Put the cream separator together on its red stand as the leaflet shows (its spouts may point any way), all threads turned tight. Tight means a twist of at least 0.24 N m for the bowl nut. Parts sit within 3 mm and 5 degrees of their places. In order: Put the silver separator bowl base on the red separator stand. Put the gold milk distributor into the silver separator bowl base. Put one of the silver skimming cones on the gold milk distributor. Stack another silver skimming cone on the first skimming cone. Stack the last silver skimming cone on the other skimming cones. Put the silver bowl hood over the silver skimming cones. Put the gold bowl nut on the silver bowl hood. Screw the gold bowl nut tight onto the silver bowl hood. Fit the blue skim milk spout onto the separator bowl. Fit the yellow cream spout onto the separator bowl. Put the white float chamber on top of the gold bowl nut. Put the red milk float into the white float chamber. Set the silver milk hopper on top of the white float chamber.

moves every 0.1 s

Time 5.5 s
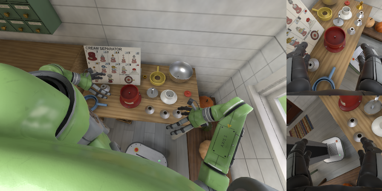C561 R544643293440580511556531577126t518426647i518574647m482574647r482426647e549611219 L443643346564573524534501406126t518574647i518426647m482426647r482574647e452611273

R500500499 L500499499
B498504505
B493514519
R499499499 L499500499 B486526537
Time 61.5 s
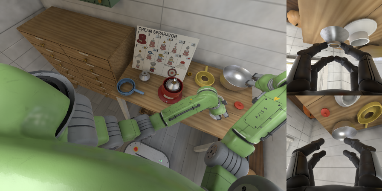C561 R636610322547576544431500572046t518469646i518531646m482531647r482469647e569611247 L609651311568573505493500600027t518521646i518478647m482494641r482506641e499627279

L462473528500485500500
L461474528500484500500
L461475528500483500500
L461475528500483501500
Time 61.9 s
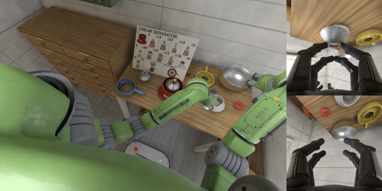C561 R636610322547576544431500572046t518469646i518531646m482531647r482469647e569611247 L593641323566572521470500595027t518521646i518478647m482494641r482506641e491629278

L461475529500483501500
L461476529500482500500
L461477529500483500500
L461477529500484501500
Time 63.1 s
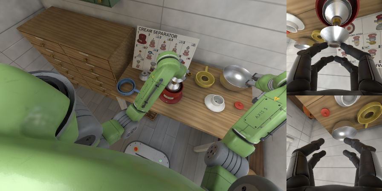C561 R636610322547576544431500572046t518469646i518531646m482531647r482469647e569611247 L551623356546573551425501566027t518521646i518478647m482494641r482506641e480626283

hold
L498500499
hold
hold
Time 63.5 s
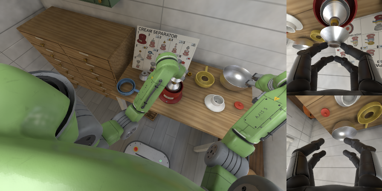C561 R636610322547576544431500572046t518469646i518531646m482531647r482469647e569611247 L551623356545573552425500566027t518521646i518478647m482494641r482506641e480626282

L499503500499499498500
L498508500498499496500
L497515500499500497500
L498519499
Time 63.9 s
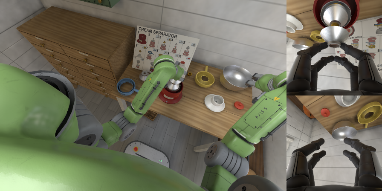C561 R636610322547576544431500572046t518469646i518531646m482531647r482469647e569611247 L550628356547572551424504565027t518521646i518478647m482494641r482506641e478628281

L499522499
L499523499
L499520499t500491497i500516495m500498501r500502501
L499514499t500495499i500510497m500493503r500507503
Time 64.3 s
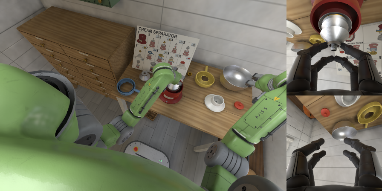C561 R636610322547576544431500572046t518469646i518531646m482531647r482469647e569611247 L550637356547572551424503565027t518521646i518478647m482493642r482507642e474631278

L499511499m500494503r500506503
L499510499
hold
L499502499
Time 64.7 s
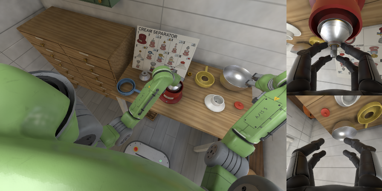C561 R636610322547576544431500572046t518469646i518531646m482531647r482469647e569611247 L550640356547572551424503565028t518522647i518478647m482488644r482512644e473632276

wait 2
Lt500497499i500505499
Lt501500500i500501500
Lt500501500i500499500m500499500r500501500
Lt500502500i500498500m500498500r500502500
Lt500502500i500498500m500497500r500503500
Lt500503500i500497500m500496500r500504500
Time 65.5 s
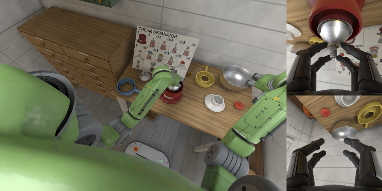C561 R636610322547576544431500572046t518469646i518531646m482531647r482469647e569611247 L550640356547572551424503565033t518524647i518475647m482486644r482514644e473632276

Lt500509500i500492500m500487502r500513502
Lt500513500i500487500m500481502r500519502
Lt500510500m500481502r500519502
Li500494500
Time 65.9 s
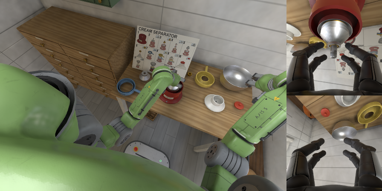C561 R636610322547576544431500572046t518469646i518531646m482531647r482469647e569611247 L550640356547572551424503565055t518536647i518465647m482470646r482530646e473632276

Lm500493500r500507500
hold
L498494498
L495483495
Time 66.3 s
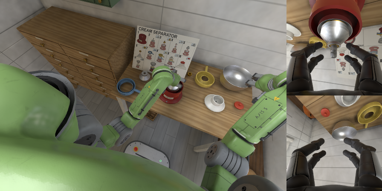C561 R636610322547576544431500572046t518469646i518531646m482531647r482469647e569611247 L550639356547572551424503565057t518537647i518463647m482463646r482537646e473632276

L490476494
L485475495499498500500
L477481502499495500500
L466489511499492501500
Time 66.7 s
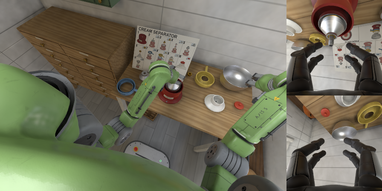C561 R636610322547576544431500572046t518469646i518531646m482531647r482469647e569611247 L544630355546572552422504563057t518537647i518463647m482463646r482537646e473630277

L458499519498489502500
L454507524498487503500
L454514527498486503500
L455519527498486503500
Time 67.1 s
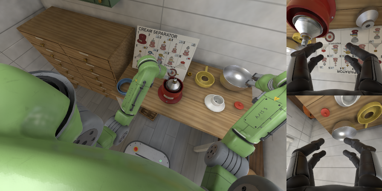C561 R636610322547576544431500572046t518469646i518531646m482531647r482469647e569611247 L526632364534575557413503549057t518537647i518463647m482463646r482537646e469630277

L457522528498485503500
L459525528498485502500
L464527527498487502500
L470528524499489502500
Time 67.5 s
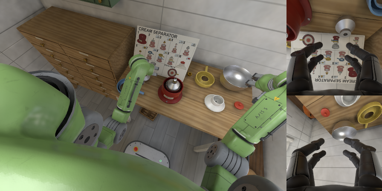C561 R636610322547576544431500572046t518469646i518531646m482531647r482469647e569611247 L509643376521578559405502531057t518537647i518463647m482463646r482537646e467631278

L479526520500492502500
L488523514500494501500
L495516508500496501500
L498507503
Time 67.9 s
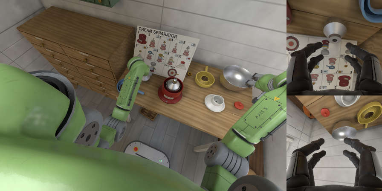C561 R636610322547576544431500572046t518469646i518531646m482531647r482469647e569611247 L502653383514579560402500522057t518537647i518463647m482463646r482537646e467633279

hold
hold
L501506504
L502513510
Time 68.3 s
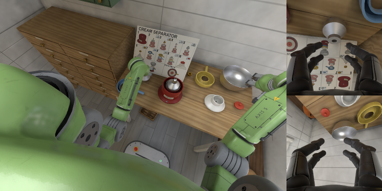C561 R636610322547576544431500572046t518469646i518531646m482531647r482469647e569611247 L503654384513579560402500521057t518537647i518463647m482463646r482537646e467633280

L503517513
L502516513
L502515511
L501512509
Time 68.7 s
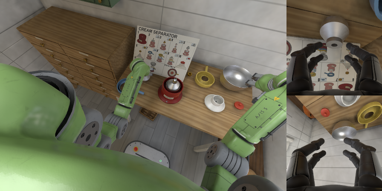C561 R636610322547576544431500572046t518469646i518531646m482531647r482469647e569611247 L504661389513579560402500521057t518537647i518463647m482463646r482537646e468633283

L500507504
L500501501
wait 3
Lt500497499i500503499m500503500r500497500
Lt500491499i500509499m500508500r500492500
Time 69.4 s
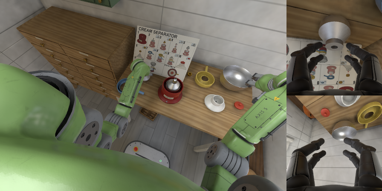C561 R636610322547576544431500572046t518469646i518531646m482531647r482469647e569611247 L504663391513579560402500521057t518536647i518463647m482463646r482537646e468633284

Lt500488500i500512500m500512500r500488500
Lt500488500i500512500m500512500r500488500
Lt500498500i500504500m500504500r500496500
Lt500493497i500511496m500510497r500490497
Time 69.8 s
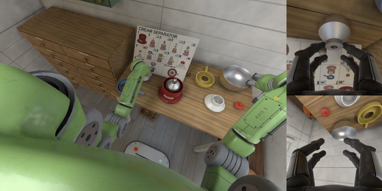C561 R636610322547576544431500572046t518469646i518531646m482531647r482469647e569611247 L504663391513579560402500521039t518527647i518472647m482475646r482525646e468633284

Lt500486495i500521493m500517494r500483494
Lt500482493i500526490m500522491r500478491
L500497499t500483494i500524491m500516494r500484494
L500489498501501500500t500479493i500528490m500511496r500489496
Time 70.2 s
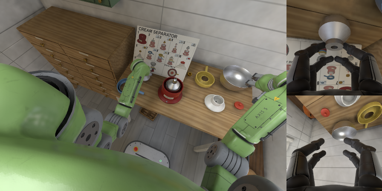C561 R636610322547576544431500572046t518469646i518531646m482531647r482469647e569611247 L504663391513579560402500521037t518526646i518473646m482493639r482507639e468633284

L502479497t500480494m500506499r500494499
L507470494500503500500
L513465489500505500500e506495506
L519460485500507500500e507494506
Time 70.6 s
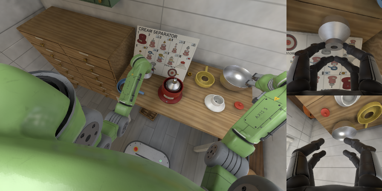C561 R636610322547576544431500572046t518469646i518531646m482531647r482469647e569611247 L507652388516578560403500525036t518526646i518473646m482494641r482506641e469632285

L523457482500509500500e509492508
L526455481499511500500
L527457479499511500500t500481494i500527491m500504498r500496498
L528459478500512500500
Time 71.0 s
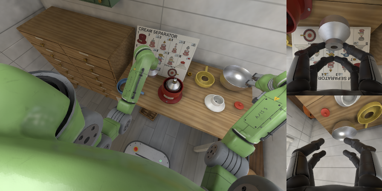C561 R636610322547576544431500572046t518469646i518531646m482531647r482469647e569611247 L518635381524579557408500539036t518526646i518473646m482494641r482506641e473628288

L530462477500512500500
L533465475499512500500t500483495i500526492m500503499r500497499
L535468473499512500500i500525492m500502499r500498499
L537474471499511500500t500484495i500524492m500501499r500499499
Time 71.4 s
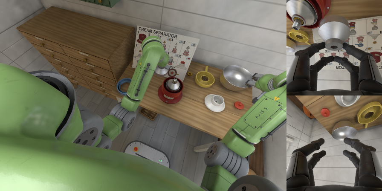C561 R636610322547576544431500572046t518469646i518531646m482531647r482469647e569611247 L531620370532579552415499553036t518526647i518473646m482494641r482506641e478622290

L538480471500510499500t500485495i500523493m500500499r500500499
L535488473500509499500i500522493m500499500r500501500
L530494476500507500500
L523500481499505500500i500523493m500501500r500499500
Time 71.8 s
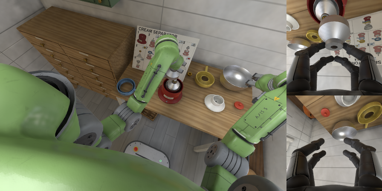C561 R636610322547576544431500572046t518469646i518531646m482531647r482469647e569611247 L546615360539579548423499563037t518526647i518473646m482492641r482508641e484619288

L516503486499503499500t500483495i500525492m500503499r500497499
L508503493500502499500
Lt500484495i500524492m500502499
L499499499i500523493m500501500r500499500
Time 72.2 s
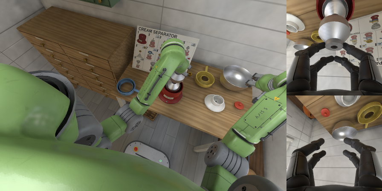C561 R636610322547576544431500572046t518469646i518531646m482531647r482469647e569611247 L551616356541578547425500566037t518526647i518473646m482493641r482507641e485619287

hold
Lt500486495i500522493m500499500r500501500
Li500521493m500499500r500501500
L499503499t500486496i500521494
L498510499499500501500
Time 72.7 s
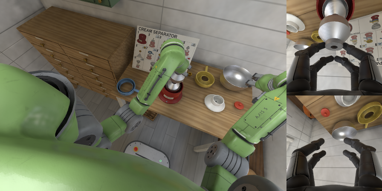C561 R636610322547576544431500572046t518469646i518531646m482531647r482469647e569611247 L551616356541578547425500566037t518526647i518473647m482492641r482508641e485619287

L498519499t500484495i500524492m500503499r500497499
L498524500
L498528500
L499528499m500501500r500499500
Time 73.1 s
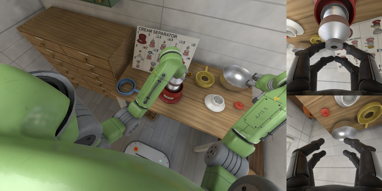C561 R636610322547576544431500572046t518469646i518531646m482531647r482469647e569611247 L551626356540579546425500566037t518526647i518473647m482493641r482507641e482624284

L499525499i500523493
L499518499
L499514499
L499511499t500485495i500521493m500499500r500501500
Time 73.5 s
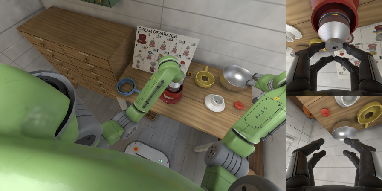C561 R636610322547576544431500572046t518469646i518531646m482531647r482469647e569611247 L551635356540579546425500566037t518526647i518473647m482493641r482507641e479627282

L499508499
L498503499t500486496i500521494
hold
Lt500485495i500522493m500501500r500499500
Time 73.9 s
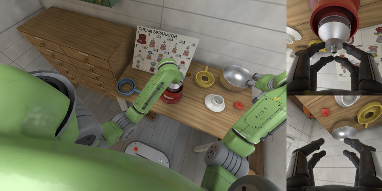C561 R636610322547576544431500572046t518469646i518531646m482531647r482469647e569611247 L550638356540579546425500566037t518526647i518473647m482492641r482508641e478628281

L499500499
Lt500492498i500512497
Lt500500501i500500501m500499500r500501500
Lt500501500i500499500
Lt500502500i500498500m500497500r500503500
Lt500502499i500498499m500497500r500503500
Lt500502499i500498499m500496500r500504500
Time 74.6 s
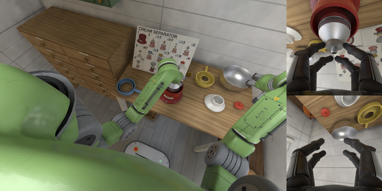C561 R636610322547576544431500572046t518469646i518531646m482531647r482469647e569611247 L551638356540579546425500566042t518529647i518470647m482490641r482510641e478628281

Lt500507500i500493500m500484503r500516503
Lt500508500i500492500m500478504r500522504
Lt500506500i500494500m500479504r500521504
Lt500502500i500498500
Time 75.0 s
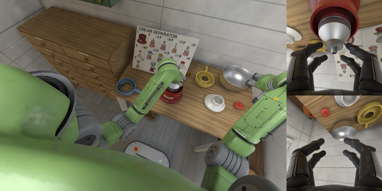C561 R636610322547576544431500572046t518469646i518531646m482531647r482469647e569611247 L551638356540579546425500566056t518536647i518464647m482472645r482528645e478628281

Lm500493501r500507501
Li500501500
L498493498m500498501r500502501
L496483495e503497504
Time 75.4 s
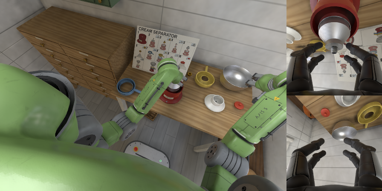C561 R636610322547576544431500572046t518469646i518531646m482531647r482469647e569611247 L550637356540579546425500566056t518536647i518464647m482465646r482535646e478628281

L493477495500497500500e504495504
L490477497500493500500e506494504
L486480502500487500500
L482483507500480500500
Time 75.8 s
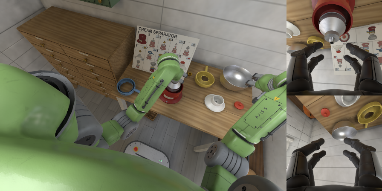C561 R636610322547576544431500572046t518469646i518531646m482531647r482469647e569611247 L546628355535579550418500558056t518536647i518464647m482464647r482536647e480626282

L480485510499475500500
L479486512499472500500
L478488513500472501500
L478489513500474501500
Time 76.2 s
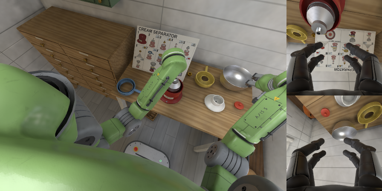C561 R636610322547576544431500572046t518469646i518531646m482531647r482469647e569611247 L537622361514580559403500523056t518536647i518464647m482464647r482536647e484621284

L480490512500478500500
L482491510500483500500
L487494506500489500500
L493497502500495500500
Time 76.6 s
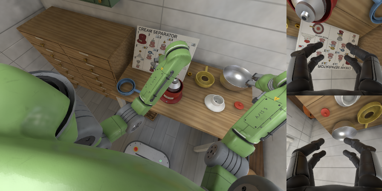C561 R636610322547576544431500572046t518469646i518531646m482531647r482469647e569611247 L530619365499580560400500498056t518536647i518464647m482464647r482536647e486618287

hold
hold
hold
B501499497
B505496488
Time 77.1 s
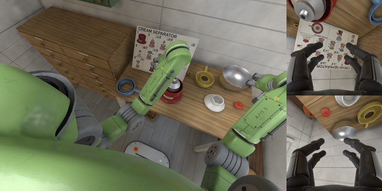C561 R636610322547576544431500572046t518469646i518531646m482531647r482469647e569611248 L530619365498580560400500497056t518536647i518464647m482464647r482536647e486618287

B512491474
B518486459
R504502501500500501500 B523482447
B526479437
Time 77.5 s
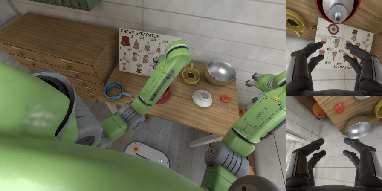C561 R637610322547576544431500573046t518469646i518531646m482531647r482469647e568611248 L530619365499580560400500497056t518536647i518464647m482464647r482536647e484618286

B529476430
B531473425
B533473422
B532473423
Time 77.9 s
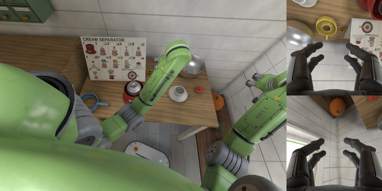C561 R636610322547577544431500572046t518469646i518531646m482531647r482469647e567611248 L530619365498580560400500497056t518536647i518464647m482464647r482536647e483618285

B531474426
B528476432
B525480440
B520484452
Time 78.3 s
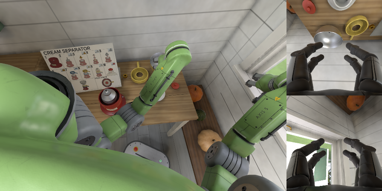C561 R636611322546577544431500572046t518469646i518531646m482531647r482469647e567611247 L529619365498580560400500497056t518536647i518464647m482464647r482536647e483618285

B515488465
R496498499 B509493479
hold
hold
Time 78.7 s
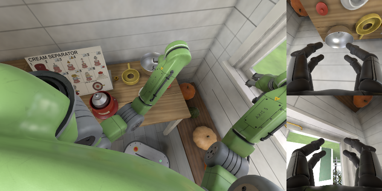C561 R636610322546577545431500572046t518469646i518531646m482531647r482469647e568611247 L529619365498580560400500497056t518536647i518464647m482464647r482536647e485618287

hold
hold
hold
L491505503499496499500t500499500i500501500m500501500r500499500
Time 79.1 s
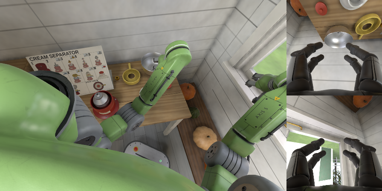C561 R636610322547577544431500573046t518469646i518531646m482531647r482469647e570611247 L529619365498580560400500497056t518536647i518464647m482464647r482536647e486618287

L479511506497491498500t500495500i500505500m500505500r500495500
L468516509495485497500
L462519511494480496500t500495500i500505500m500505500r500495500
L460521512494476496500t500495499i500507499m500507499r500493499
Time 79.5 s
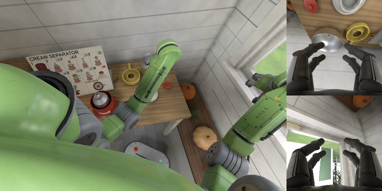C561 R636610322546577544431500572046t518469646i518531646m482531647r482469647e570611247 L516627369489585552404504473046t518531647i518469647m482469647r482531647e482618288

L461521512494475497500t500499500i500502500m500501500r500499500
L464520512495474497500
L465519511495473498500m500498500r500502500
L466518511496473499500
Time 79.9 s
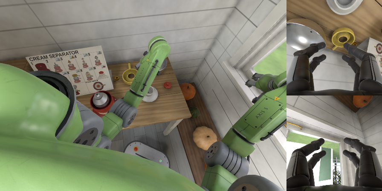C561 R636610322546577544431500572046t518469646i518531646m482531647r482469647e569611247 L500636374475589538421504439043t518530647i518471647m482470647r482530647e479616292

L466517510497474500500
L467518510497474500500
L467518510498474501500
L467518510499473502500
